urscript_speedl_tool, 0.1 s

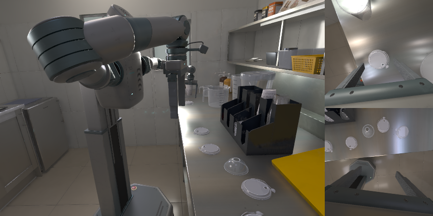R 46 190 596, 0 100 0, -28 0 -96, 128. L 241 423 1684, -8 100 1, 98 8 -16, 110. Base. Camera 494, -2 30 95, 100 6 0

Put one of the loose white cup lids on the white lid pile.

speedl(in_tool([0.000, 0.000, 0.000, 0.00, 0.00, 0.00]), a=5) # right
rq_move(0) # right
speedl(in_tool([-0.010, -0.009, 0.067, 0.00, 0.00, 0.00]), a=5) # left
rq_move(37) # left
set_base([0.000, 0.000, 0.00])
